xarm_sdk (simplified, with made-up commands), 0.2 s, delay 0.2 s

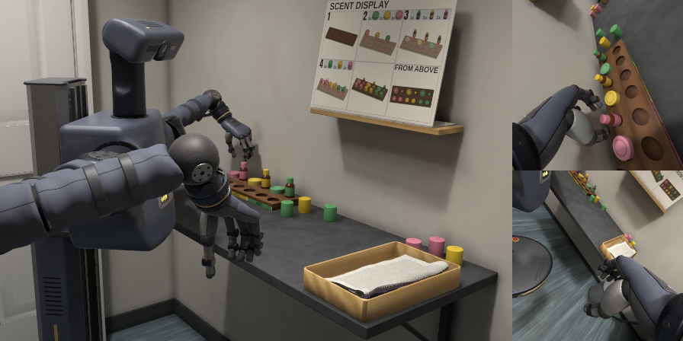R 304 -323 973, 0 0 -100, 39 92 0, 62, tips 15 9 125, 21 85 125, 4 85 126, -13 86 122, -27 88 109. L 197 771 913, 12 21 -97, -86 51 0, 43, tips 15 -18 124, 24 -76 125, 6 -76 125, -10 -40 66, -21 -39 60. Base. Camera 436 -1190 1342, -9 97 -24, 100 9 1
right.set_servo_cartesian([304.0, -323.4, 972.8, 180.0, -0.1, 156.8])
right.set_gripper_position(548)
right.move_thumb(15.0, 8.5, 124.6)
right.move_index(21.1, 85.4, 125.4)
right.move_middle(4.2, 85.5, 125.5)
right.move_ring(-12.7, 86.0, 121.6)
right.move_little(-27.2, 88.1, 109.2)
left.set_servo_cartesian([197.1, 771.0, 913.2, 180.0, 14.0, -121.0])
left.set_gripper_position(380)
left.move_thumb(14.5, -18.1, 124.2)
left.move_index(24.2, -75.9, 125.4)
left.move_middle(6.0, -76.1, 125.2)
left.move_ring(-10.2, -40.0, 65.9)
left.move_little(-21.3, -38.6, 59.9)
base.move(0.0, 0.0, 0.0)

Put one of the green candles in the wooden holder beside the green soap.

right.set_servo_cartesian([304.0, -323.5, 972.8, 179.9, -0.1, 156.9])
right.set_gripper_position(551)
right.move_thumb(15.1, 8.8, 124.6)
right.move_index(21.1, 85.6, 125.4)
right.move_middle(4.2, 85.6, 125.6)
right.move_ring(-12.6, 86.2, 121.7)
right.move_little(-27.1, 88.0, 109.2)
left.set_servo_cartesian([205.9, 738.8, 913.7, 179.9, 14.0, -118.7])
left.set_gripper_position(428)
left.move_thumb(15.0, -14.4, 124.2)
left.move_index(23.7, -78.8, 125.4)
left.move_middle(6.0, -78.6, 125.2)
left.move_ring(-10.2, -39.9, 65.8)
left.move_little(-21.0, -38.6, 59.8)
